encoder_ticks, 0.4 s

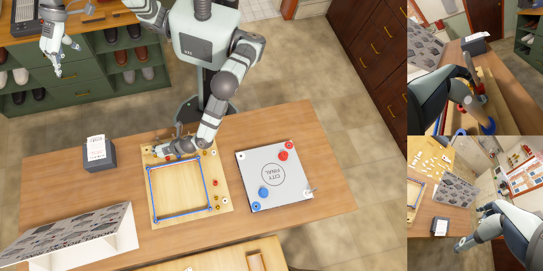R joints 157 -1 18 35 75 -74 -65, 519 -217 534, 0 0 -100, 100 0 0, 61, tips 13 -11 103, 13 89 104, 5 36 63, -8 34 55. L joints 117 -2 4 88 -43 -8 -12, 511 -14 50, -34 -41 -85, -75 66 -1, 34, tips 12 -16 104, 20 -63 106, 6 -62 105, -8 -34 55. Torso joints 756. Base. Camera 829 333 1137, -37 -16 -92, -38 92 -1
3830,2042,2253,2447,2898,1206,1314,61,13,-11,103,13,89,104,5,36,63,-8,34,55,3379,2024,2097,3045,1562,1954,1908,34,12,-16,104,20,-63,106,6,-62,105,-8,-34,55,756,0,0,2048

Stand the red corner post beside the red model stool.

3829,2041,2251,2446,2895,1204,1316,61,13,-10,103,13,89,104,5,37,63,-8,33,56,3379,2022,2097,3044,1566,1951,1911,30,12,-20,104,20,-59,105,5,-60,106,-8,-34,55,755,0,0,2048
